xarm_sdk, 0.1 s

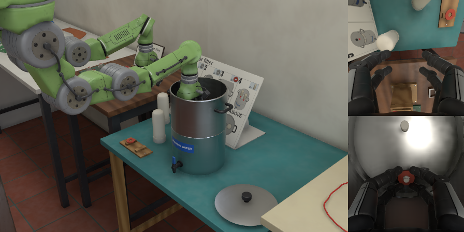R 609 -74 168, 0 0 -100, -97 -24 0, 12, tips 19 -13 147, 18 14 146, -18 13 147, -18 -12 147. L 608 241 193, 0 0 -100, -100 -2 0, 57, tips 18 37 146, 18 -36 146, -18 -37 147, -18 36 146. Base. Camera -124 -1166 886, 46 75 -47, 85 -53 -3
right.set_servo_cartesian([608.7, -73.7, 167.5, 180.0, 0.2, -76.4])
right.set_gripper_position(78)
right.move_thumb(19.1, -13.4, 146.7)
right.move_index(18.4, 14.2, 145.8)
right.move_middle(-18.4, 13.2, 146.8)
right.move_ring(-18.4, -12.1, 146.7)
left.set_servo_cartesian([608.4, 240.5, 193.0, 179.9, 0.1, -88.6])
left.set_gripper_position(387)
left.move_thumb(18.5, 37.0, 146.5)
left.move_index(18.4, -36.4, 146.4)
left.move_middle(-18.4, -36.8, 146.7)
left.move_ring(-18.4, 36.5, 146.5)
base.move(0.0, 0.0, 0.0)

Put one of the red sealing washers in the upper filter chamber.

right.set_servo_cartesian([609.0, -73.9, 165.1, 180.1, 0.2, -76.4])
right.set_gripper_position(67)
right.move_thumb(18.1, -11.5, 145.6)
right.move_index(18.4, 13.7, 146.7)
right.move_middle(-18.4, 12.0, 146.7)
right.move_ring(-18.4, -11.8, 146.6)
left.set_servo_cartesian([608.7, 240.2, 193.0, 179.8, 0.1, -88.6])
left.set_gripper_position(390)
left.move_thumb(18.4, 36.5, 146.4)
left.move_index(18.4, -36.5, 146.3)
left.move_middle(-18.4, -37.2, 146.6)
left.move_ring(-18.4, 36.5, 146.4)
base.move(0.0, -0.1, 0.0)
